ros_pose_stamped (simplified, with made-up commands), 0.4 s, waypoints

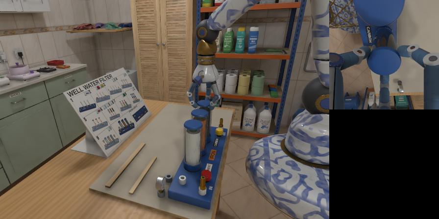R 394 -91 1006, -1 0 -100, 83 -56 -1, 51, tips 0 -33 146, 29 16 146, -29 18 146. Base. Camera 259 619 1308, 35 -84 -41, -93 -37 -4
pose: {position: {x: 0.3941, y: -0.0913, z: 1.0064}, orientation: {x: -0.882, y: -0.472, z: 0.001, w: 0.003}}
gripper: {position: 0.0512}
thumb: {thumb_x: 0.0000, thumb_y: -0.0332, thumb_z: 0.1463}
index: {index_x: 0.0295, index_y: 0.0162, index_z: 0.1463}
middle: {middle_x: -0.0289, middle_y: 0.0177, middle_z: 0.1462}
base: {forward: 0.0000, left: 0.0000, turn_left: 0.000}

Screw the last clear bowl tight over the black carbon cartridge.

pose: {position: {x: 0.3934, y: -0.0921, z: 1.0059}, orientation: {x: -0.999, y: -0.039, z: 0.004, w: 0.001}}
gripper: {position: 0.0362}
thumb: {thumb_x: 0.0000, thumb_y: -0.0218, thumb_z: 0.1427}
index: {index_x: 0.0146, index_y: 0.0101, index_z: 0.1413}
middle: {middle_x: -0.0165, middle_y: 0.0082, middle_z: 0.1421}
